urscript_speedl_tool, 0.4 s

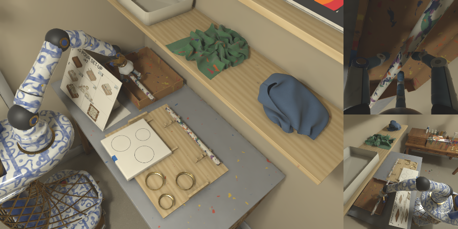R -146 1119 1179, 33 91 26, 71 -42 56, 55, tips 0 -36 146, 30 18 146, -30 18 146. Base. Camera 1185, 6 78 63, 100 -8 0

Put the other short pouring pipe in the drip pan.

speedl(in_tool([-0.008, 0.003, -0.084, 0.00, 0.00, 0.00]), a=5)
rq_move(157)
set_thumb([0.000, 0.000, 0.000])
set_index([0.000, 0.000, 0.000])
set_middle([0.000, 0.000, 0.000])
set_base([0.000, 0.000, 0.000])
